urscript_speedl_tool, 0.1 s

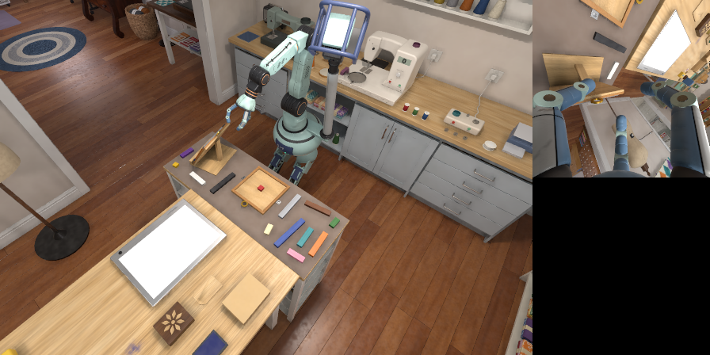R -145 950 1079, -46 79 -41, -53 -61 -58, 70, tips 0 -50 147, 34 20 147, -34 20 147. Base. Camera 2126, 0 79 62, 100 0 0

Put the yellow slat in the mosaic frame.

speedl(in_tool([-0.227, 0.081, -0.006, 0.32, -0.03, -0.79]), a=5)
rq_move(152)
set_thumb([0.000, 0.044, 0.000])
set_index([0.000, 0.000, 0.000])
set_middle([0.000, 0.000, 0.000])
set_base([0.000, 0.000, 0.00])
